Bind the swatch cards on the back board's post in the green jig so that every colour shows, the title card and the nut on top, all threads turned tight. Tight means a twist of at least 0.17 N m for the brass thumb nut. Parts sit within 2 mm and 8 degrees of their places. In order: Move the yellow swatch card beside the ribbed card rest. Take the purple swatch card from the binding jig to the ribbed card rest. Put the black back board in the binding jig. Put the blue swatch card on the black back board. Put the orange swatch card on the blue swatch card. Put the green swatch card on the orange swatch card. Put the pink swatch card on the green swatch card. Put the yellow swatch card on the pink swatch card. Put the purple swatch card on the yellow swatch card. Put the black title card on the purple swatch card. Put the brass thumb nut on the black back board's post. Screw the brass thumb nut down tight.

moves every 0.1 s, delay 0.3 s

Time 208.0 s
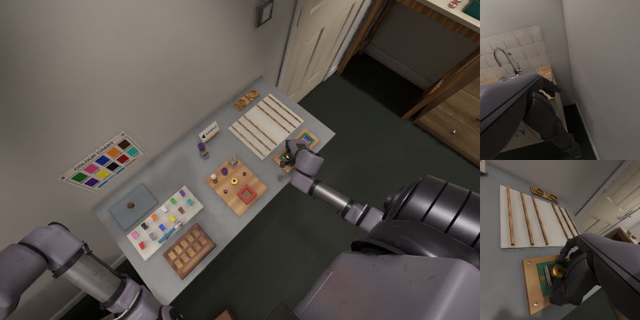C569 R552711340500600500489501599018t515523608i523569610m505543574r489540566l473537559e603637255 L367635230462591518561510579096t515512623i526395624m505394625r484394622l460398603e456641204

R499500501500454501500
R498499501500456501500
R498499501499470501500
R498498500
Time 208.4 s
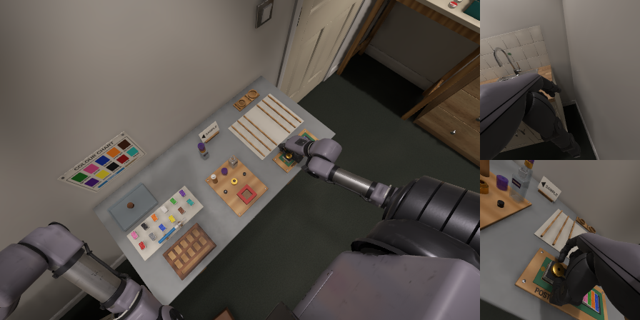C569 R552711341501600500426501567018t515523608i523569610m505543574r489540566l473537559e616627268 L367635230462591518561510579096t515512623i526395624m505394625r484394622l460398603e456641204

hold
hold
R500501500500501500500t500501500i500498500
R500502499500502500500t500505500i499495500
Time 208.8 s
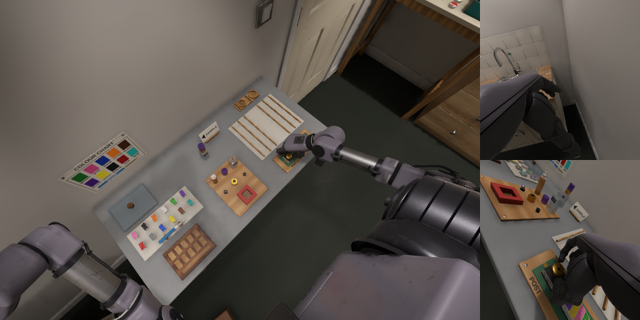C569 R551710341500600500405500530018t515523608i523569610m505543574r489540566l473537560e618621280 L367635230462591518561510579096t515512623i526395624m505394625r484394622l460398603e456641204

R500502499500503500500
R500501499500503500500i499495500
R500500500500503500500i500499500
R500501500500503500500t501499499i500497498
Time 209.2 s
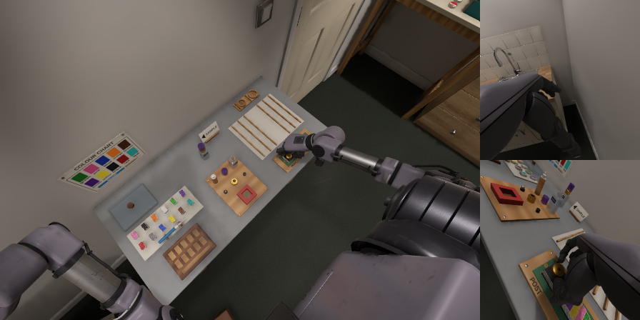C569 R551711341500600500405500532015t515525608i523567610m505543574r489540566l473537560e618622280 L368635230462591518561510579096t515512623i526395624m505394625r484394622l460398603e456641204

R500501500500503500500t501506497i499491496m500500498r500500498l500500498
R500501500500503500500t502513494i499486492m500500497r500500497
R500500500500503500500t502516494i499486492m500500497r500500497l500500497
Rt502516494i499484492m500500497r500500497
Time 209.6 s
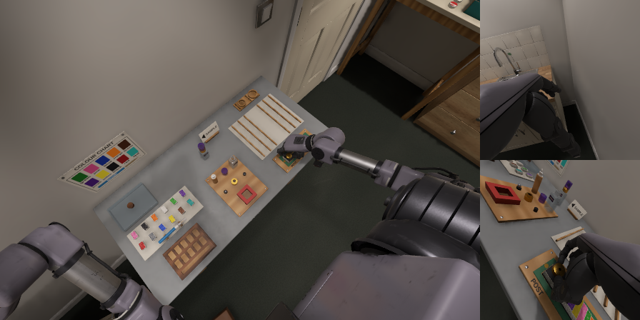C569 R551711341500600500407500536011t515527608i522564610m505543574r489540566l473537559e618622279 L368635230462591518561510579096t515512623i526395624m505394625r484394622l460398603e456641204

R500500500500502500500t503517494m500500497r500500497l500500498
R501500500500503500500m500500497r500500497l500500498
Rt503517493m500500497r500500497l500500498
hold
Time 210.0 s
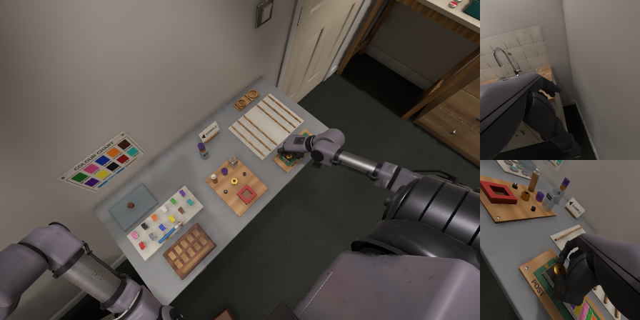C569 R551711341500600500408500539009t515528608i522562609m505543571r489540563l473537556e618623278 L368635230462591518561510579096t515512623i526395624m505394625r484394622l460398603e456641204

Rm500500497r500501497l500501498
hold
R501501500500501499500
R501501500500507499500m500501498r500501499l500501498
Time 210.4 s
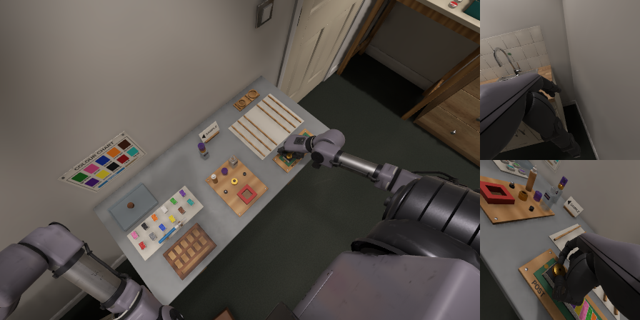C569 R551711341499600500409500542009t514529608i522562609m505543567r489541559l473537554e618623277 L367635230462591518561510579096t515512623i526395624m505394625r484394622l460398603e456641204

R502501500500514499500
R502501500500516500500
R502501500500515500500
R502501500500513500500
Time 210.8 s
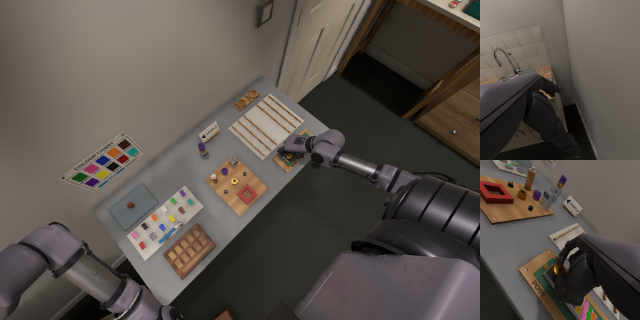C569 R551711341500600500411500545009t514529608i522562609m505544564r488542557l473539552e618623276 L367635230462591518561510579096t515512623i526395624m505394625r484394622l460398603e456641204

R502501500500512499500
R502501500500508499500
Rt507516493m500501499r500501500l500501500
hold
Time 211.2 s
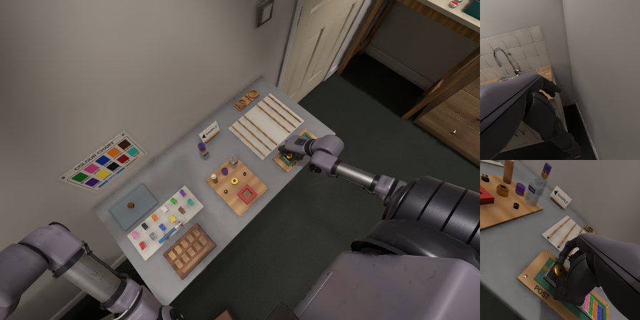C569 R551711341500600500422500562009t512529608i522562609m505544563r488542556l472539551e617626270 L367634230462591518561510579096t515512623i526395624m505394625r484394622l460398603e456641204

hold
R501500500500500500500
hold
hold
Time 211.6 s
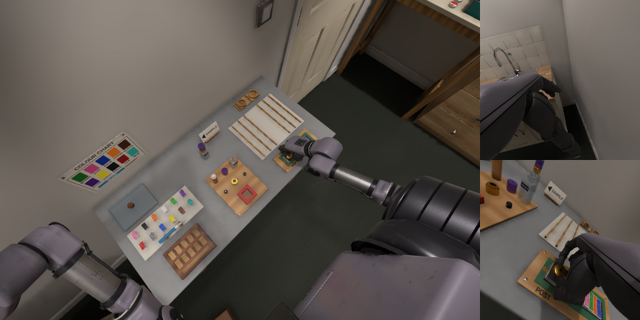C569 R551711340500600500426500567009t512529608i522562609m505545562r488543556l472540551e616627268 L367635230462591518561510579096t515512623i526395624m505394625r484394622l460398603e456641204

hold
R500500500500500500500
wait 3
R501500500500499500500t505512495i499488494
R501501500500498499500t502503499i500496499
R501501500500497499500t500499500i500501500
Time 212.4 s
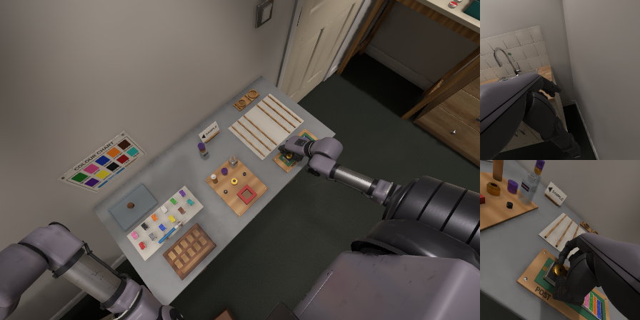C569 R551711340500600500426500567009t513529608i522562610m505545562r488543556l472540551e616627268 L367635230462591518561510579096t515512623i526395624m505394625r484394622l460398603e456641204

R501501500499496500500
R501500500500496500500t500499500i500501500
R501500500500497500500t500499500i500501500
R500497500t500496500i500503500
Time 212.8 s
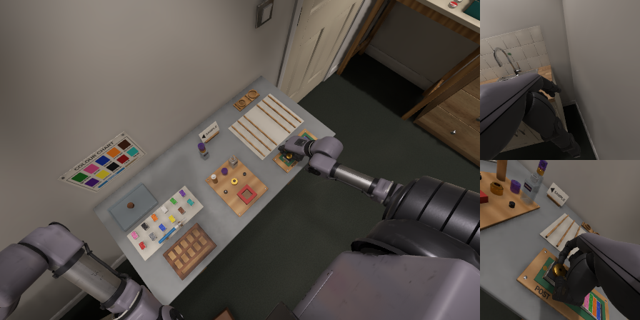C569 R552711341500600500424500565011t513528608i522562610m505545562r488543556l472540551e616627269 L367635230462591518561510579096t515512623i526395624m505394625r484394622l460398603e456641204

R500492501500502501500t501493501i501508499m500499504r500499503l500499503
R500483500500507501500t502493499i501511499m500499506r500498506l500499504
R501477499501512501500t502491502i501510500m500500506r500497507l500499504
R503470498501519503500t501494500m500500506r500498506l500499504
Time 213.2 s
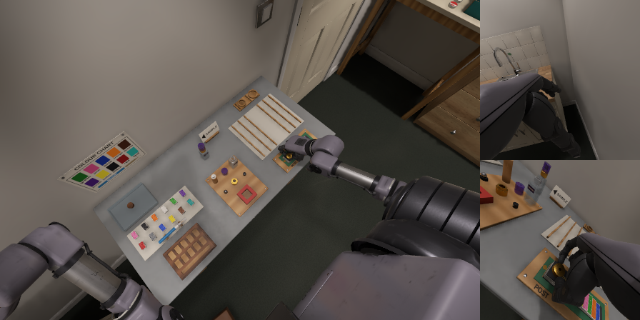C569 R552710341500600500421500562015t513525608i523566610m505545562r488543556l472540551e617626270 L368635230462591518561510579096t515512623i526395624m505394625r484394622l460398603e456641204

R506467496502526504500m500500505l500499504
R510470493503531504500m500499504r500500502l500499503
R514477490504534504500m500499503
R516481488505535504500t501500500r500500501l500500501
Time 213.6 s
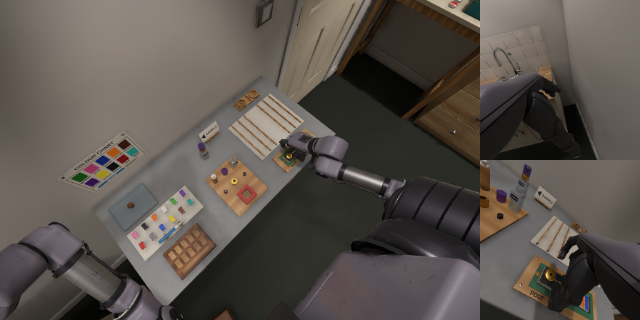C569 R553700340497600501436497576030t515515609i524577610m505544571r489540564l473538557e622621269 L367635230462591518561510579096t515512623i526395624m505394625r484394622l460398603e456641204

R517481487506536504500
R516481487506535503500
R516482488505534502500
R513487490504528501500
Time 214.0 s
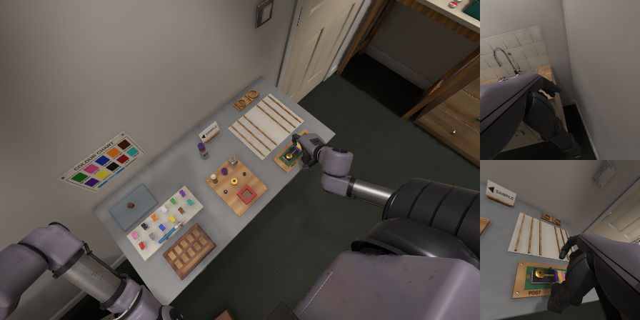C569 R558690336494599509478490597030t515515608i524577610m505543574r489540566l473538559e627617261 L368635230462591518561510579096t515512623i526395624m505394625r484394622l460398603e456641204

R509491493503520500500
R505495496502511499500
R502497499501505499500
R501499500500502500500
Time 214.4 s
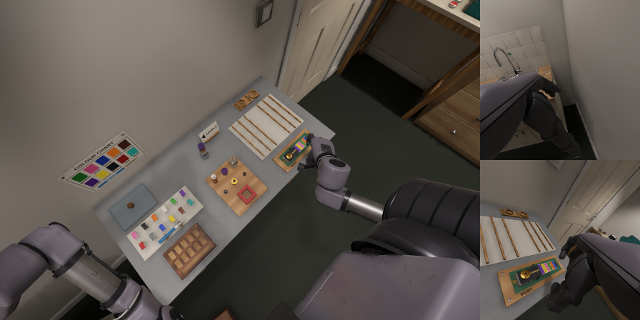C569 R564683332497598518521483596030t516515608i524577610m505543574r489540566l473538559e623621249 L368635230462591518561510579096t515512623i526395624m505394625r484394622l460398603e456641204

hold
hold
hold
hold
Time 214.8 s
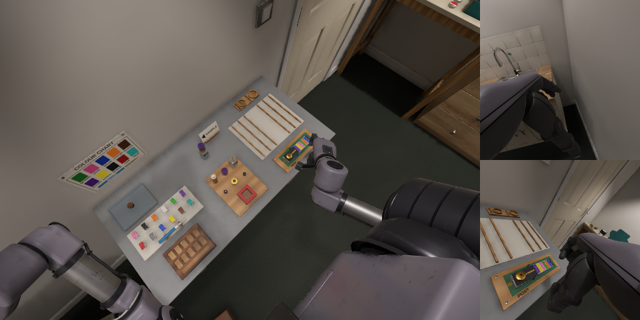C569 R565682332498598519528482594030t516515608i524577610m505543574r489540566l473538559e620624246 L367635230462591518561510579096t515512623i526395624m505394625r484394622l460398603e456641204

hold
hold
hold
hold
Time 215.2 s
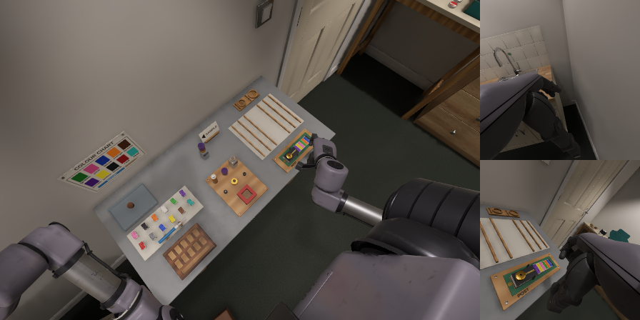C569 R565682332498598519528482594030t516515608i524577610m505543574r489540566l473538559e620624246 L368635230462591518561510579096t515512623i526395624m505394625r484394622l460398603e456641204

hold
hold
hold
hold
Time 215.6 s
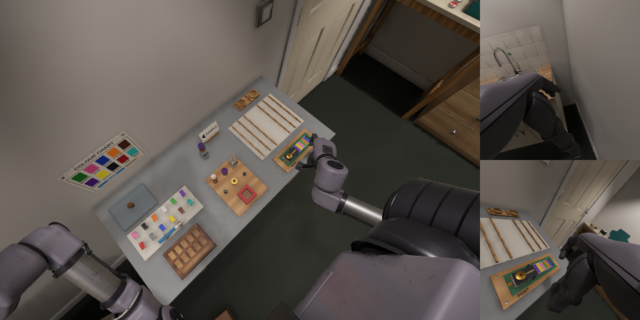C569 R565682332498598519528482594030t516515608i524577610m505543574r489540566l473538559e620624246 L368635230462591518561510579096t515512623i526395624m505394625r484394622l460398603e456641204

done
